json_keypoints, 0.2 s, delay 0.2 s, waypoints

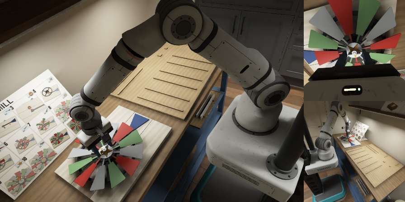R 457 431 83, 0 1 -100, 5 100 1, 47. Base. Camera -30 615 744, 51 -50 -70, -78 -61 -13
{"arm": {"points": [456.6, 430.4, 202.7, 454.9, 397.7, 82.5, 458.2, 464.6, 82.9]}, "base": [0.0, 0.0, 0.000]}

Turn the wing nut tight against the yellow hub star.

{"arm": {"points": [456.8, 430.3, 202.9, 470.0, 400.8, 82.6, 443.1, 462.2, 83.3]}}
